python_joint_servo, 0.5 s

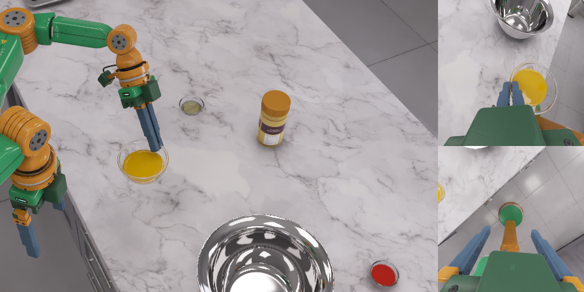R joints 144 0 -101 74 -36 97 -108, 278 25 348, 0 0 -100, 0 -100 0, 80. L joints 71 104 -71 95 122 -67 -23, 341 366 188, 44 -37 -82, -24 -93 29, 5. Torso joints 914. Camera 627 -453 1227, -12 63 -77, 96 27 7
right.servo_j([2.514, 0.008, -1.756, 1.290, -0.624, 1.696, -1.889])
right.gripper.move(0.080)
left.servo_j([1.243, 1.810, -1.243, 1.667, 2.122, -1.176, -0.397])
left.gripper.move(0.005)
torso.move(0.914)

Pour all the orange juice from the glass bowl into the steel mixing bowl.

right.servo_j([2.516, 0.010, -1.754, 1.294, -0.622, 1.695, -1.886])
left.servo_j([1.246, 1.391, -1.106, 1.630, 1.630, -1.103, 0.333])
left.gripper.move(0.000)
